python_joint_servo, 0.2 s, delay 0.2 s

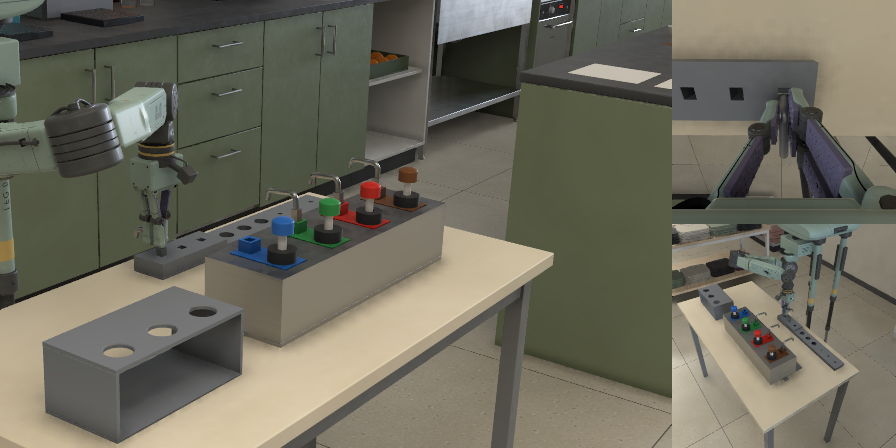R joints 19 104 -80 141 -74 86 122, 410 241 66, 2 0 -100, 0 -100 0, 9. Torso joints 598. Base. Camera 1716 -1182 753, -52 79 -32, 83 56 5
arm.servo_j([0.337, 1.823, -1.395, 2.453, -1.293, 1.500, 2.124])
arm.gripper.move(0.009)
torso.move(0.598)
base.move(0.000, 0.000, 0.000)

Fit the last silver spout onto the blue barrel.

arm.servo_j([0.360, 1.854, -1.299, 2.419, -1.201, 1.543, 2.087])
arm.gripper.move(0.000)
